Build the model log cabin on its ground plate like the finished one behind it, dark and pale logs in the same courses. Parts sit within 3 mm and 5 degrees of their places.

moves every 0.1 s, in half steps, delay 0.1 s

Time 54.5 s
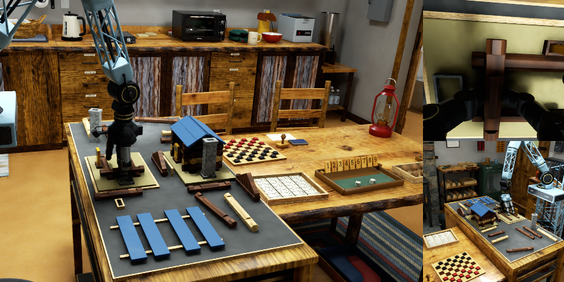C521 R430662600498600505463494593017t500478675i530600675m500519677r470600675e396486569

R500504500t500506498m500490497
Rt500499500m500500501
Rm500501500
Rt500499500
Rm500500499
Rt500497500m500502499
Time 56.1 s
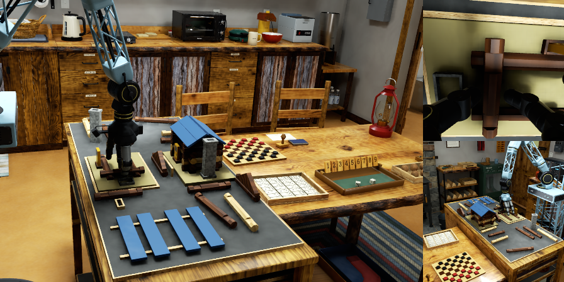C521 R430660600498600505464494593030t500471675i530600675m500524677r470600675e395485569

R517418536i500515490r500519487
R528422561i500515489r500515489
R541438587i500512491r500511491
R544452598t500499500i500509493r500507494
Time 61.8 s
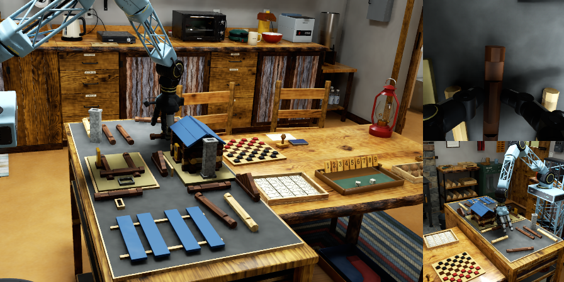C521 R457658681498600509466491594017t500478675i530607671m500518677r470596676e413507608

R428492417e461450461
R428490419498500500500e461450463
R428490419e459452464
R425492420498498502500
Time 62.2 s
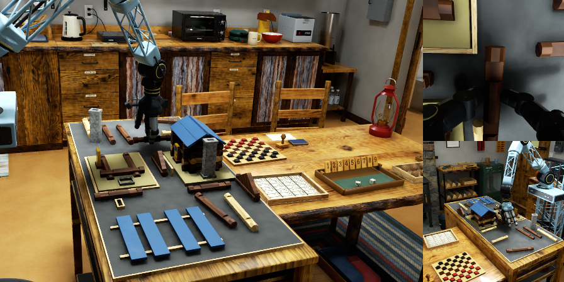C521 R443656664498600508465492593017t500478675i530608671m500518677r470595676e405496600

R428492419498498502500
R428492419
R428492419
R431496424498500502500
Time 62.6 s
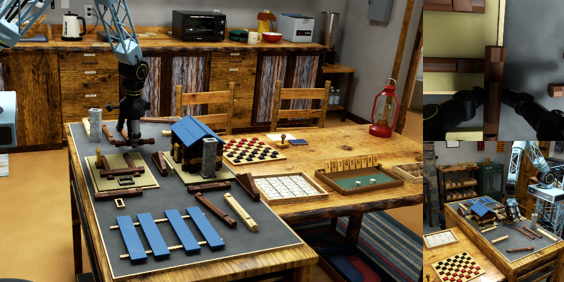C521 R428655647498600507464493593017t500478675i530608671m500518677r470595676e396487593

R439500432
R454508449
R475518472
R492518492
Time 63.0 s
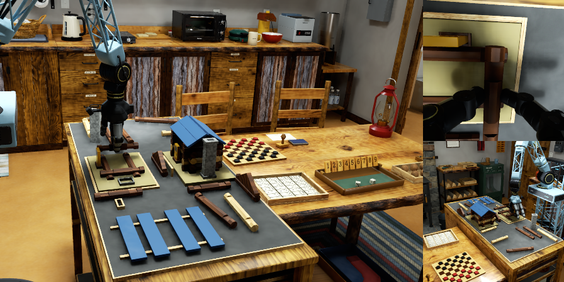C521 R416655633498600506465493593017t500478675i530608671m500518677r470595676e389482588

hold
R500502500
hold
hold
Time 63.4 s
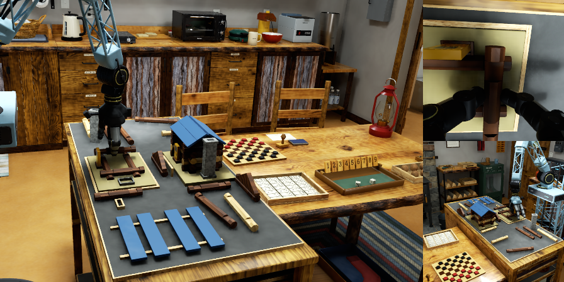C521 R415657632498600506464494593017t500478675i530608671m500518677r470595676e390482589

hold
R498500500
R498504500
R500508498500498500500
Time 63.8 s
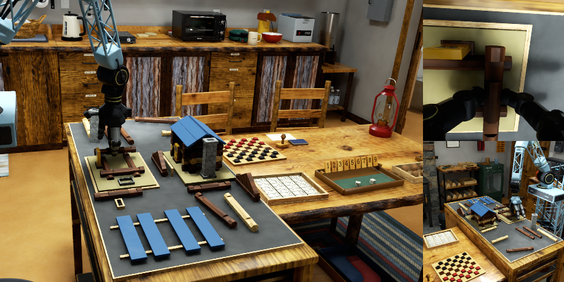C521 R415657632498600506465494593017t500478675i530608671m500518677r470595676e390483589

R500510498
R500512500
R498512500502500498500
R500512500
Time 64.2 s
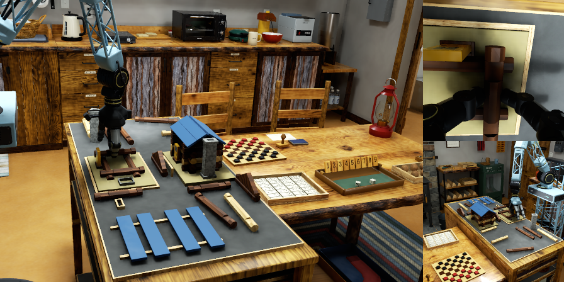C521 R415659632498600506464493593017t500478675i530608671m500518677r470595676e392484590

R500510498
R500510500
R500510500
R500508500t500521491m500468484
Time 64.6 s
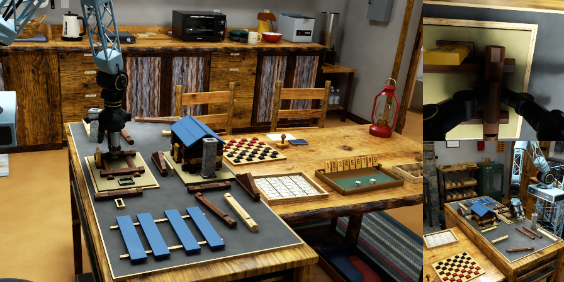C521 R415662632498600507464493593017t500478675i530608671m500518677r470595676e394485592

R500504500t500508497m500487495
Rt500499500m500500501
Rm500501500
Rt500499500
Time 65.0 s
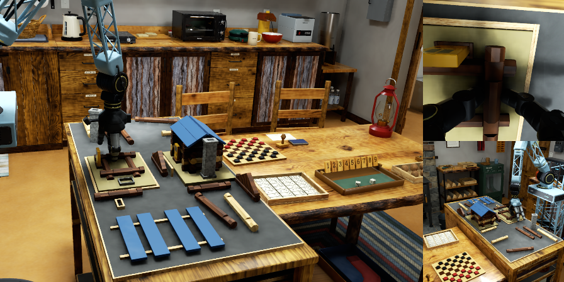C521 R415663632498600507464493593019t500476675i530608671m500519678r470595676e394486593

Rm500500499
Rt500498500m500501500
Rt500496500m500503500
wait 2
Rt500497500
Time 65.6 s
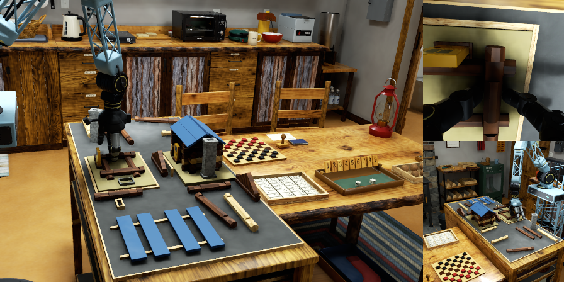C521 R415663632498600507464493593027t500473675i530608671m500523678r470595676e394486593

Rt500498500m500500499
Rm500499500
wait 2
R500490500
R500474498t500501500
R503450497500504500500i500506496m500503500r500511494
R508430490500508500500t500499501i500511491m500505500r500519489
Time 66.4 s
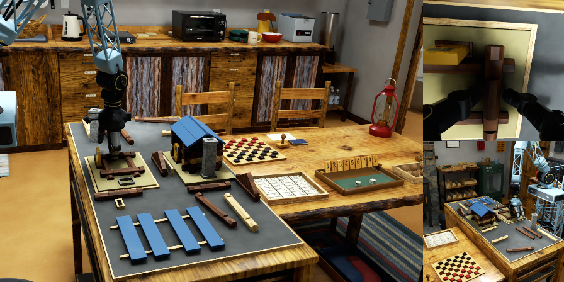C521 R415660632498600507464493593028t500471675i530608671m500522678r470595676e393484591

R528420475500514500500m500505500r500520488
R548424457498518500500t500498501i500506495m500504500r500518488
R566440443498522502500i500506495r500511492
R574456434500524502500i500513489r500508494
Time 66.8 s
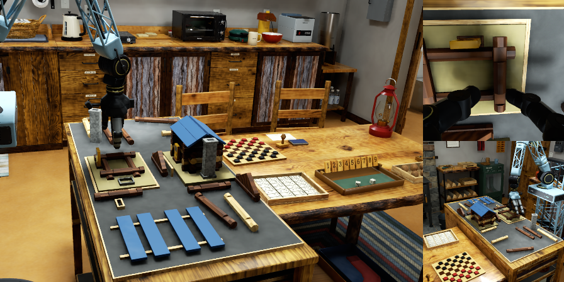C521 R420646627500600507472494596034t500470675i530613667m500527678r470616664e382477580

R579470427500528502500r500504496
R582478424498530500500
R584484426498530500500i500505496r500501499
R583486428498530500500i500504496
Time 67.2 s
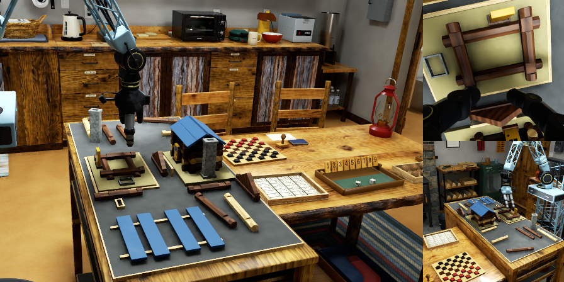C521 R436638613500600506490494599035t500470676i530622660m500528678r470623658e380476571

R582486424498532500500i500502498r500501499
R582486426498532500500
R581486428496532499500
R582488426496534499500
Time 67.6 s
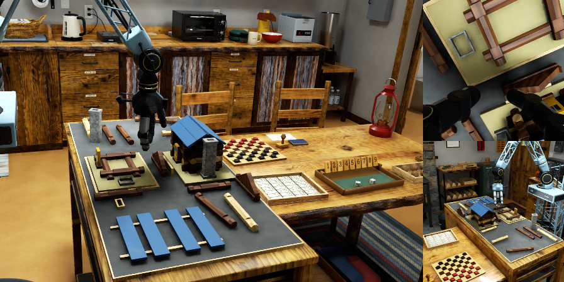C521 R453635599501600506512494599035t500470676i530625657m500528678r470624657e384478565

R582488426498534500500
R582486426498534500500
R582488426498534500500
R583490428498534500500
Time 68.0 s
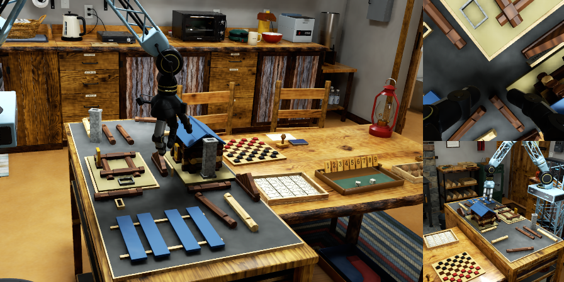C521 R470632584501600504536496593035t500470676i530625657m500529678r470624657e389482562

R582496426498532500500
R582500424496532499500
R582508426496530499500
R581516430498530500500
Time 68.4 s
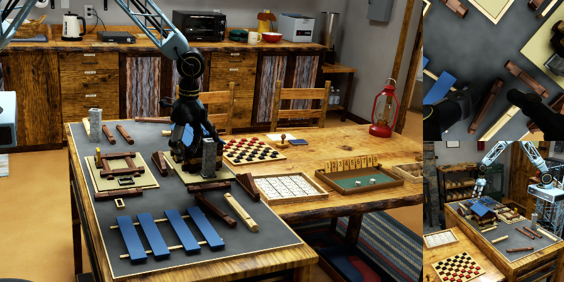C521 R487631569501600503557497582035t500470676i530625657m500529678r470625657e397489558

R578530431498528500500
R574544434498528500500
R564564442498526500500
R551580452498524498500
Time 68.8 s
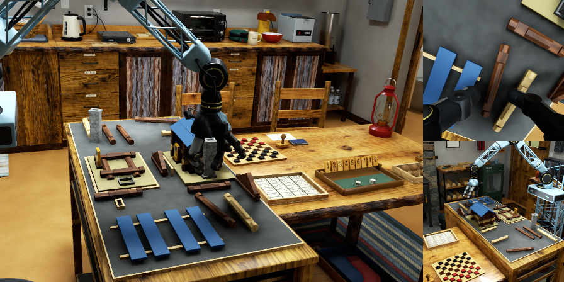C521 R503637555501600502572498569035t500470676i530625657m500529678r470625657e409500554

R535586469498520498500
R520580484498516498500
R508560493498510498500
R500538498
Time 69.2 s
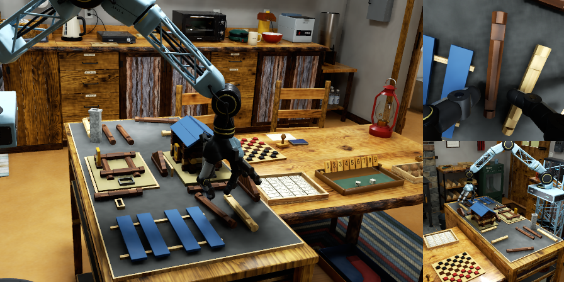C521 R512653548501600501582499557035t500470676i530625657m500529678r470625657e420513552

R500516500500502498500
hold
R500502500500500500500
hold
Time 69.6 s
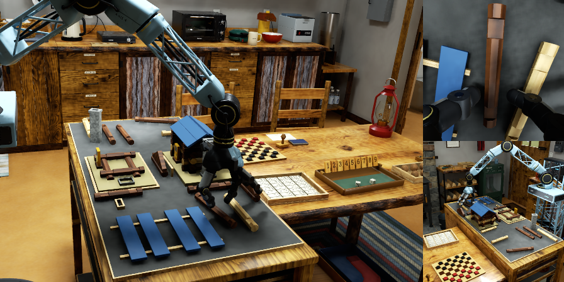C521 R512658547502600501583498555035t500470676i530625657m500529678r470625657e422516552

hold
R498510502
R498520500
R498530500500502500500
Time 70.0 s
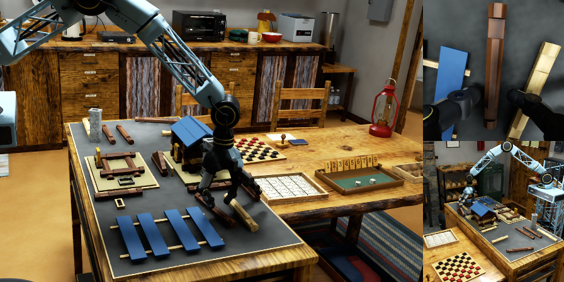C521 R512659547501600501583498555035t500470676i530625657m500529678r470625657e422516552

R498530500
R498526500
R500518500
R500510500
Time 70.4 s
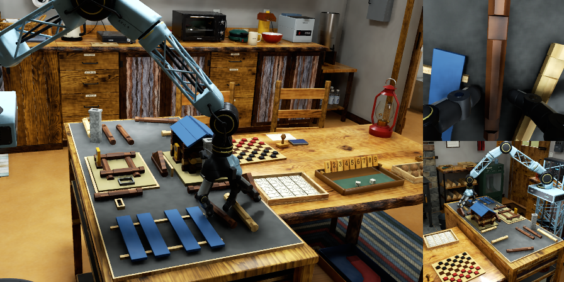C521 R512665547501600501584498555035t500470676i530625657m500529678r470625657e424519552

hold
hold
R500500500t500503500m500497500
Rt500506500m500494500
Rt500510500m500491500
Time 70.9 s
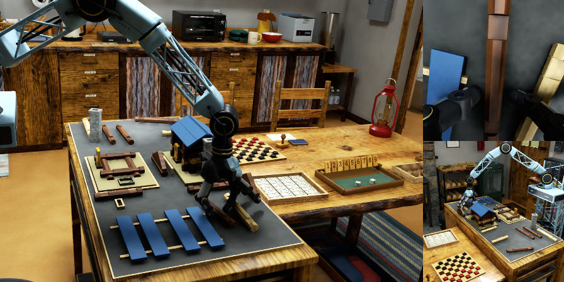C521 R512666547501600501584498555034t500470676i530625657m500528678r470625657e424520552

Rt500503499m500496499r500500501
Rt500512496i500495504m500482494r500496503
Rt500505498i500499501m500492497r500499501
Rt500516495i500494505m500477491r500494505
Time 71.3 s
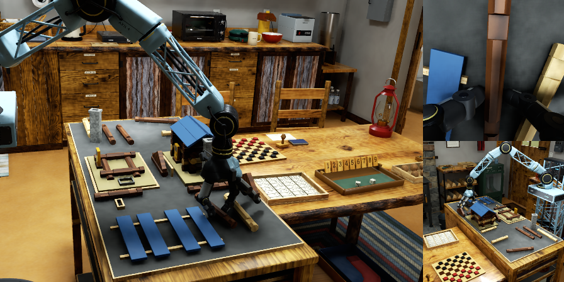C521 R512666547501600501584498555020t500477675i530624658m500521677r470624657e424520552

Rt500526489i500492506m500463481r500494505
Rt500528487m500460478r500492506
Ri500492506m500459478r500492506
Ri500492505r500492505
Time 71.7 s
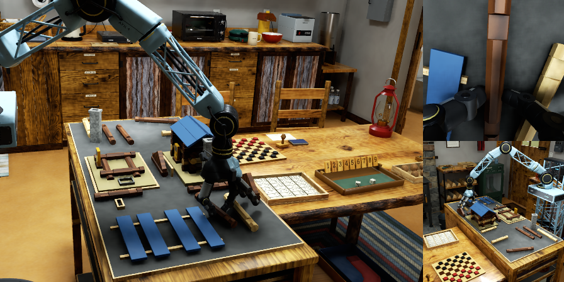C521 R512666547501600501584498555017t500479675i530616664m500520677r470617663e424520552

Ri500492505r500492505
Ri500492505r500492505
R500496500i500492505r500492505
R500488500i500492505r500492504
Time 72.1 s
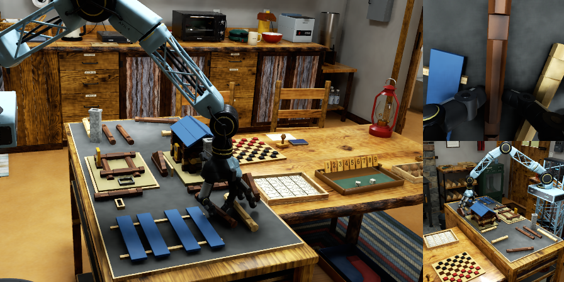C521 R512666547501600501584498555017t500479675i530607670m500519677r470608669e424520552

R495474503i500491504r500492504
R488460508i500493503r500493504
R473452519500502500500
R454454531i500498501r500496502
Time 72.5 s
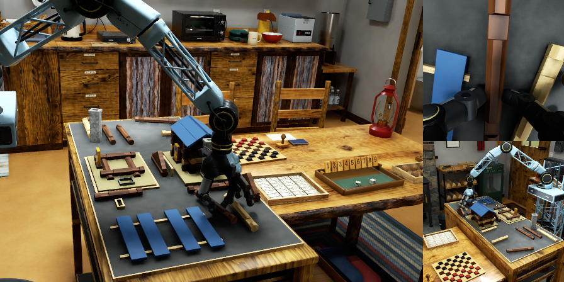C521 R511661547502600501584498555017t500479675i530596675m500519677r470598674e422517552

R433464545500504502500
R419476552500504502500
R412486557500506502500e456444523
R412494559502506500500e458450524
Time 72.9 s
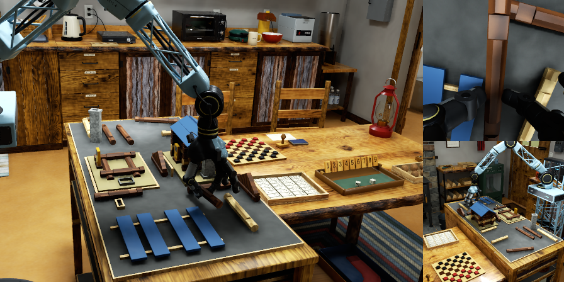C521 R498654555502600501585498553017t500479675i530595676m500519677r470594676e414505558

R412496557502506500500e461454528
R412496557502504502500e462458533
R412496557502504502500e462460533
R412496557502506502500e462462533
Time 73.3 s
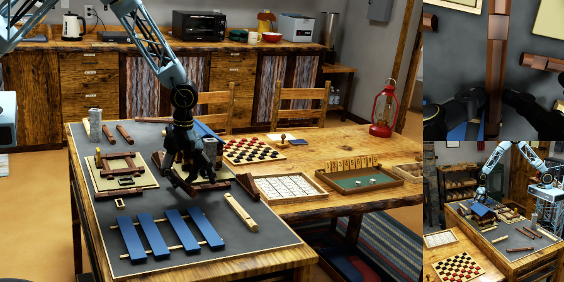C521 R480653567502600501587498549017t500479675i530595676m500519677r470594676e406495563

R412496557500506502500e462464533
R412496559500506502500e462466535
R412496559502506502500
R414496557502506502500
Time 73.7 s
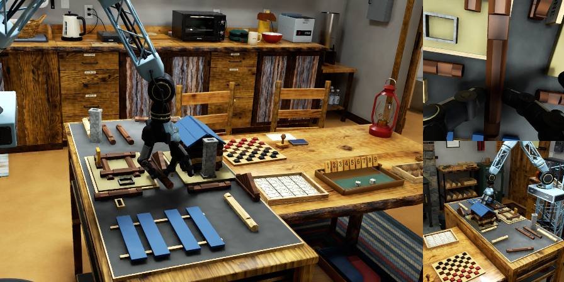C521 R462653578502600501589498546017t500479675i530595676m500519677r470594676e397487570

R414496557502506500500
R414496557500506500500
R412496557500506502500
R412496557502504502500
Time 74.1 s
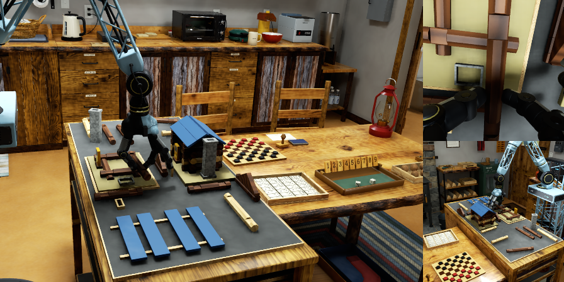C521 R444652589502600501591498541017t500479675i530595676m500519677r470594676e389481578

R412496557502504502500
R412496557502504500500
R419500554500504500500
R429506546500504502500
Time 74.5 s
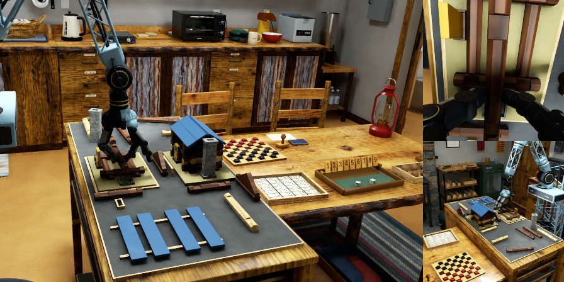C521 R426651601502600502592498539017t500479675i530595676m500519677r470594676e381476586

R450512532
R473520519
R490518506
R498510500502500500500
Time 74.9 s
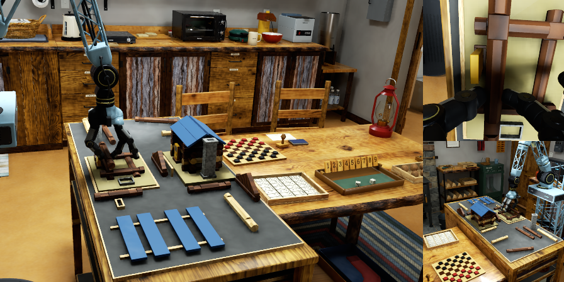C521 R415654608501600501593498537017t500479675i530595676m500519677r470594676e378476592

R500502500502500500500
hold
hold
hold
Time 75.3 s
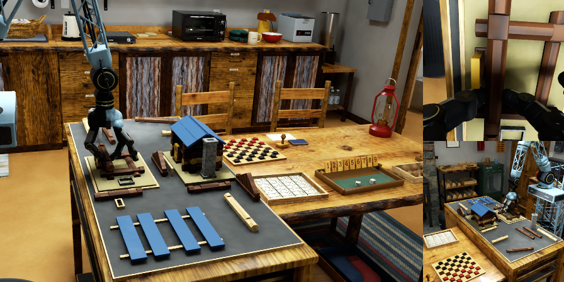C521 R415655608501600502593498537017t500479675i530595676m500519677r470594676e380477592

hold
R498502498
R498508500
R498510500500500498500
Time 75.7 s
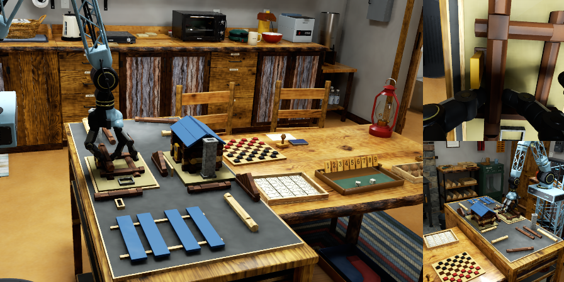C521 R415655608501600502593499537017t500479675i530595676m500519677r470594676e380477592

R500512500
R500510498
R500512500
R500510500
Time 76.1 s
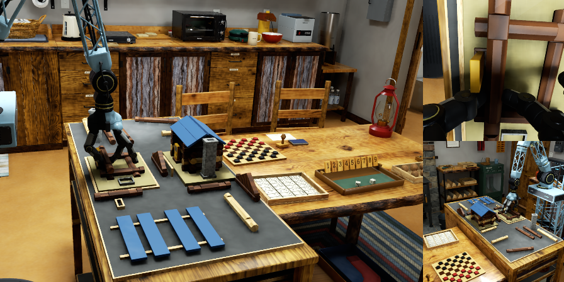C521 R414657608502600502593498537017t500479675i530595676m500519677r470594676e382478593

R500510500
R500508500
R500508500t500520491m500468485
Rt500507497m500488496
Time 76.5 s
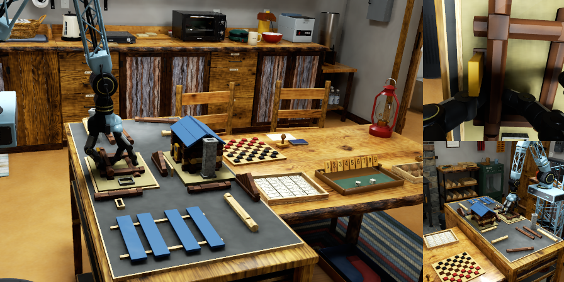C521 R414660608501600502593498537017t500479675i530595676m500519677r470594676e384479593

Rt500499500m500500501
Rm500501500
hold
Rt500499500m500500499
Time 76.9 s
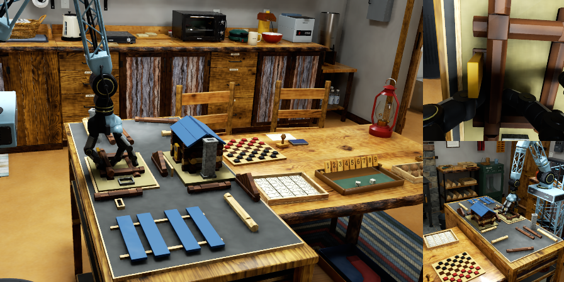C521 R414660608502600502593498537021t500477675i530595676m500522678r470594676e385480594

Rt500497500m500502500
Rt500497500m500502500
Rt500497500
R500498500t500501500i500510495m500499500r500510495
R498490500t500500501i500517491m500499500r500517491
R498480500i500517491m500500501r500517491
R498466500t500499501i500516489r500516489
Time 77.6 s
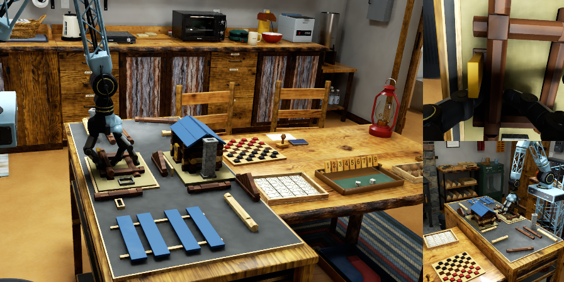C521 R414660608502600502593498537025t500475675i530603672m500523677r470603672e384479593

R500454500i500513490r500513490
R500438498i500511492r500511492
R500426500t500498500i500507494m500502500r500507494
R501416513498500500500t500495500i500504497m500505500r500504497
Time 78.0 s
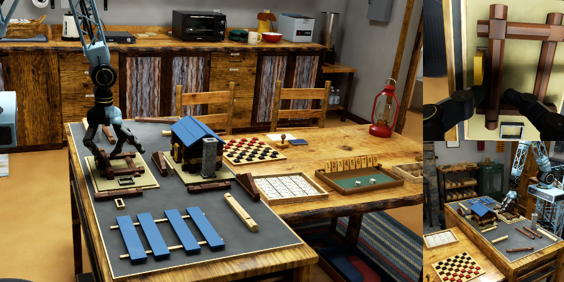C521 R414650608502600502593497537026t500474676i530620660m500524678r470620660e374474590

R499418533
R498438565494498499500
R495462589493498496500e470492526
R497484606493498496500e496502538
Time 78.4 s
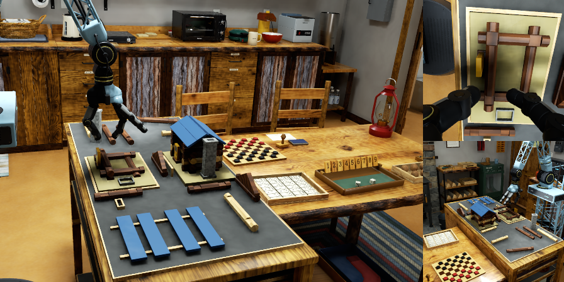C521 R414635614503600501593497537035t500470676i530625657m500528678r470625657e357467589

R495494607493498496500
R495502607493498496500
R494504611493498494500
R494504611491498494500
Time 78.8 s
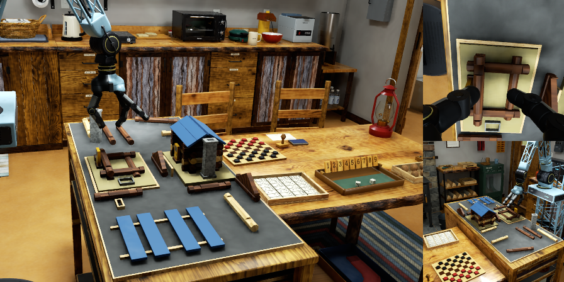C521 R412632635506600495592497538036t500469676i530625657m500529678r470625657e358468598

R494504611491498494500
R494506611491498494500
R496506612491498492500
R494504611492498492500
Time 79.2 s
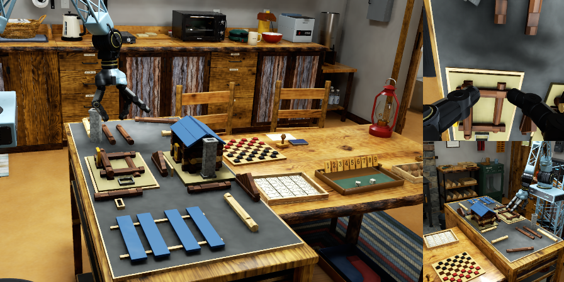C521 R411633658510599488592496540036t500469676i530625657m500529678r470625657e360473613

R494504613492498492500
R494510611491498494500
R495516609491498494500
R495526607491498494500
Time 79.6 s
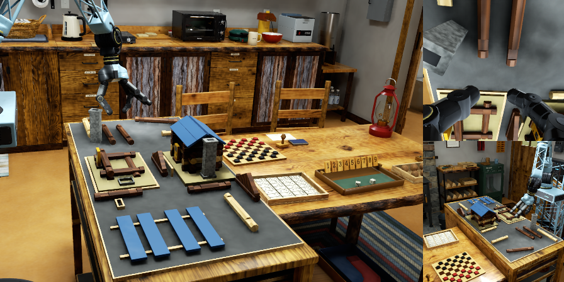C521 R409634681515597482591494541036t500469676i530625657m500529678r470625657e361479629

R494534605493496492500
R495550597493498492500
R496562585495498495500
R497574563495498495500
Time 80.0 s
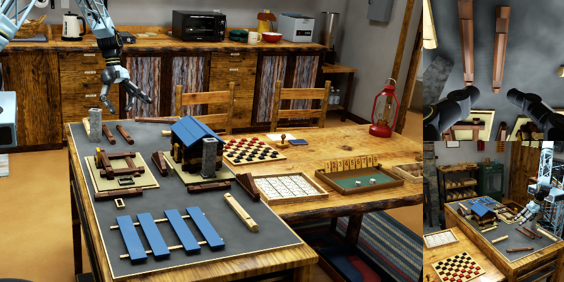C521 R408641702519595476590493543036t500469676i530625657m500529678r470625657e362491647

R498574538497498495500e512558560
R498558518
R501538504500500498500
R500518500
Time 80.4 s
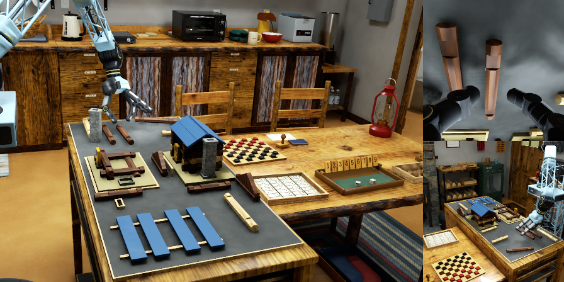C521 R407655711522594473590492543036t500469676i530625657m500529678r470625657e364503660

hold
hold
hold
hold
